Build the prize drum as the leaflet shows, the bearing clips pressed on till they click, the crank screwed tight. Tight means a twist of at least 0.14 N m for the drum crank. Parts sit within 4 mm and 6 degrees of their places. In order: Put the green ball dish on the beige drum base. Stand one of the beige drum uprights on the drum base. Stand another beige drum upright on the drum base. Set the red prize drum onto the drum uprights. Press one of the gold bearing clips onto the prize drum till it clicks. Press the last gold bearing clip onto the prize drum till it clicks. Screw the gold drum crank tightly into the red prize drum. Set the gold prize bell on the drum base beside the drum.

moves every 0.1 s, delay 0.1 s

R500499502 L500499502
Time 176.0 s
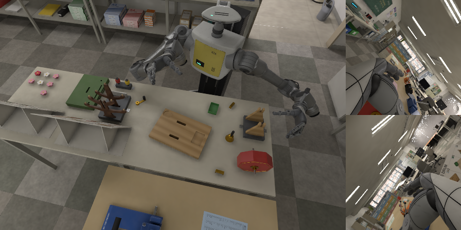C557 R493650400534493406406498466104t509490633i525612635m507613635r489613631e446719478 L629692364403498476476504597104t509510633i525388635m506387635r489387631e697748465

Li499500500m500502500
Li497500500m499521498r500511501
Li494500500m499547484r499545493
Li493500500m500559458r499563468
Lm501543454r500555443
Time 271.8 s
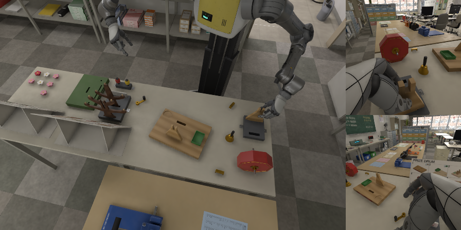C557 R436678480556582489480500402051t511505634i516597635m507547580r489543571e431592582 L628733404448585512521499598007t516466634i516431635m507453580r489456571e690671503

Lt501496500i501505500
Lt501496500i500505500
Lt500498499i500502499
Lt501485495i502514495m500500498r500500498
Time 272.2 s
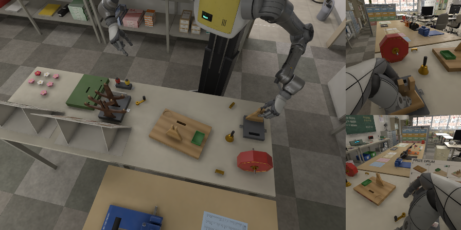C557 R436678480556582489480500402051t511505634i516597635m507547580r489543571e431592582 L628733404448585512521499598002t516463635i517435636m507453580r489456571e690671503

Lt503473488i505526488m500500496r500500497
L501499500t504466484i506532484r500500497
L501489500t503468484m500500497r500500497
L501475500t503468485m500500497r500500497
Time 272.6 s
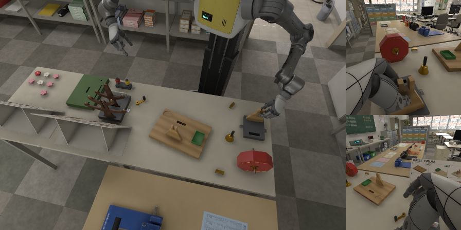C557 R436678480556582489480500402051t511505634i516597635m507547580r489543571e431592582 L628733404448585512521499598000t517460634i517437635m507453577r489456568e690671503

L500461493t503469485i506532484m500500497r500500497
L497452481500502501500t503469485m500500497r500500497
L489453467500503501500t503469485m500500497r500499497
L479461455500503500500t503469485m500500497r500499497e507505444
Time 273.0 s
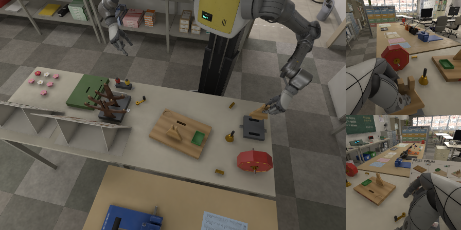C557 R436678480556582488480500402051t511505634i516597635m507547580r489543571e431592582 L626715399448585512522500597000t517460633i517436635m507453573r489456565e695665499

L464470455500503500500t503469485m500500497r500499497e496518439
L449477465500503500500t503469485m500500497
L438483476499503500500t503469485m500499497r500499498
L434486483499503500500t503469485
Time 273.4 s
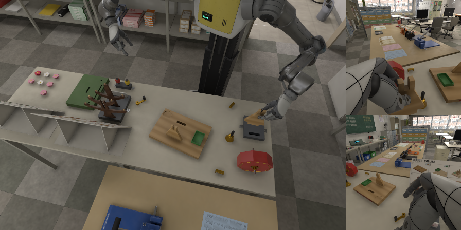C557 R436678480556582489480500402051t511505634i516597635m507547580r489543571e431592582 L608704382449585515527499596000t517460633i517436635m507452569r489455561e694671473

L432489489499503500500t503469485r500498499
L431492493499503501500t503469485
L430495497499503501500t503469485
L431497500500503500500t503469485
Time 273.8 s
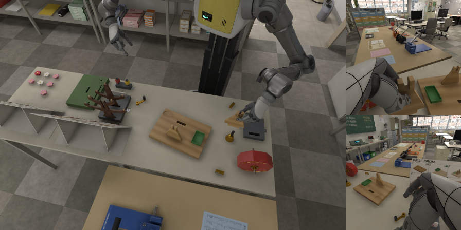C557 R436678480556582489480500402051t511505634i516597635m507547580r489543571e431592582 L579700377450585517531500595000t517460633i517436635m507451568r489453560e679684451

L431499505500503500500t503469485
L432501510500503501500t503469485
L434504517499504501500t503469485i506532483
L436507524499504501500t503469485
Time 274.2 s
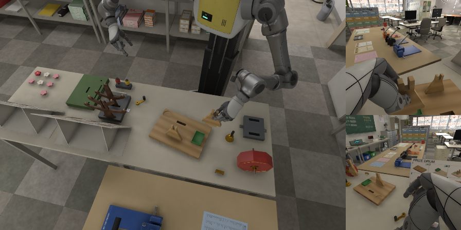C557 R436678480556582489480500402051t511505634i516597635m507547580r489543571e431592582 L549701380451585519536499593000t517460633i517436635m507451568r489453560e656695436

L440514530500504500500t503469485
L445521534500504500500t503469485
L454529530500503501500t503469485
L464536522500503501500t503469485
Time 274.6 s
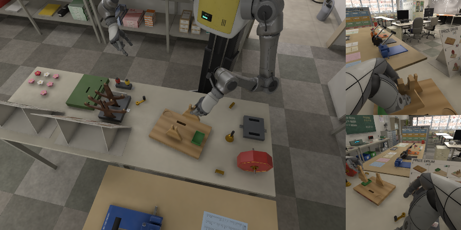C557 R436678480556582489480500402051t511505634i516597635m507547580r489543571e431591583 L523708394452585522541500591000t517460633i517437635m507451568r489453560e634704436

L476538513t503469485
L488535505500502501500t503469485
L497523501t503469485
L502510499t503469485
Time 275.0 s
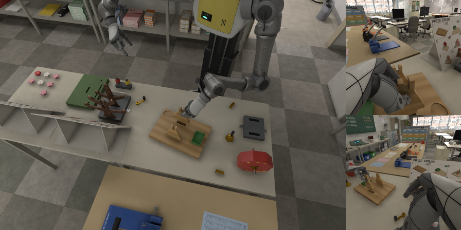C557 R436678480556582488480500402051t511505634i516597635m507547580r489543571e431591583 L513724399453585524544499590000t517460633i517437635m507451568r489453560e626708443

Lt503469485
Lt503469485
Lt503469485
L502500501499499501500t503469485
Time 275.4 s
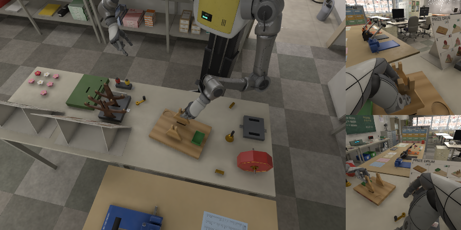C557 R436678480556582488480500402051t511505634i516597635m507547580r489543571e431591583 L513725398452585524544500590000t517460633i517437635m507451568r489453560e626709444

L503502502497497502500t503469485
L504504502497497502500t503469485
L503505502t503469485
L502505501t503469485
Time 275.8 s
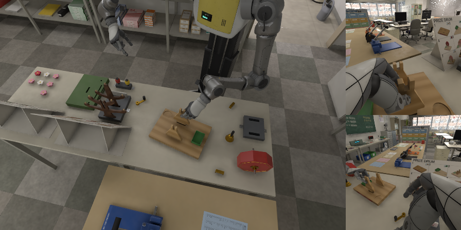C557 R436678480556582488480500402051t511505634i516597635m507547580r489543571e431592582 L514726399450584519541503591000t517460633i517437635m507451568r489453560e627710448

L501505500t502469485
L501505500t502469485
L502505500t502469485
L502505500t502469485
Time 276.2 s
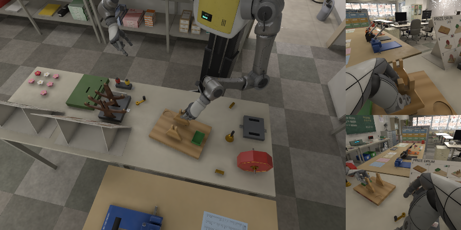C557 R436678480556582489480500402051t511505634i516597635m507547580r489543571e431592582 L514729399450584520541503591000t517460633i517437635m507451568r489453560e627710450

L502505500t502469485
L501505501t502469485
L501505501t502469485
L501505500t502469485
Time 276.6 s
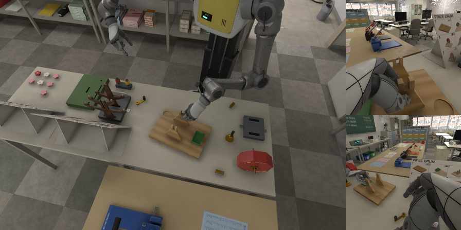C557 R436678480556582488480500402051t511505634i516597635m507547580r489543571e431591582 L514731399450584520541504591000t517460633i517437635m507451568r489453560e627710451

L502504500t502469485
Lt502469485
L502500500t502469485
Lt502469485
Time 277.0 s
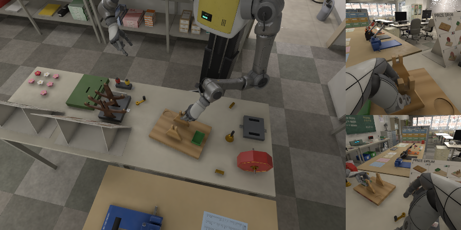C557 R436678480556582488480500402051t511505634i516597635m507547580r489543571e431591582 L514733399450584519541504591000t517460633i518437635m507451568r489453560e627710451

Lt502469485
Lt501481493i503521492
L501501500t500497499i500504499
Lt500501500i500499500
L502500500
L502499500i500499500
L502498500t500500499
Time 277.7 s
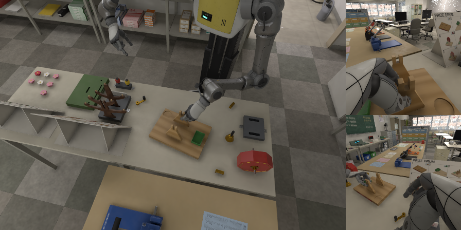C557 R436678480556582488480500402051t511505634i516597635m507547580r489543571e431592582 L514733399450584519541504591003t516462634i517435635m507452568r489453560e627710451

L502497500t499503500i500497500
L502497500t498510500i500491500m500500502r500502504
L504493499t498514500i500488499m500501508r500501505
L510484497t498513500i500487500m500501505r500501506
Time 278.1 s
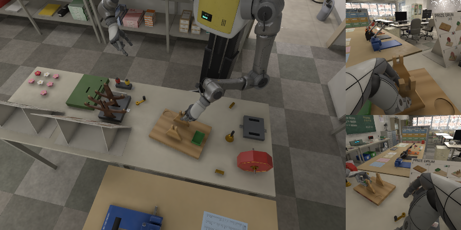C557 R436678480556582488480500402051t511505634i516597635m507547580r489543571e431592582 L514732399450584519541504591008t516466634i517431635m507452568r489453561e628710451

L519475492500499500500t498511500i499489500m499500507r500501506
L531469486t498510500i499489500m499500506r500501505e524490482
L542468480501498500500t498511500i499489500r500502504e533486479
L550473473501497500500t498511500i500489500e539482481
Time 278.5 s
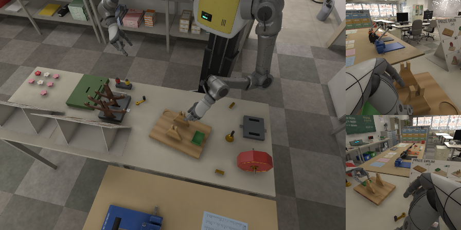C557 R436678480556582488480500402051t511505634i516597635m507547580r489543571e431592582 L522723395450584519540504591031t513481634i516416635m507452577r489455569e634708447

L555479468501497500500t498511500i500490500r500501502
L557484466501497501500t499507500i500495500m500500501r500500501
L558487466501496501500
L558488466501495500500
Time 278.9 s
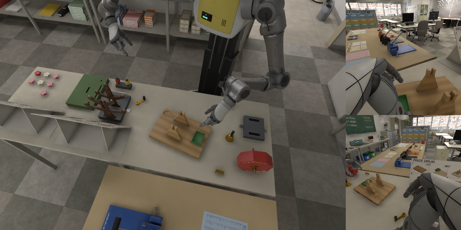C557 R436678480556582488480500402051t511505634i516597635m507547580r489543571e431592582 L544714382448584518536503593050t511494634i516403635m506453580r489457571e652699441

L557489465501495500500
L557489465500496500500
L557489466500496500500
L558489466501495501500
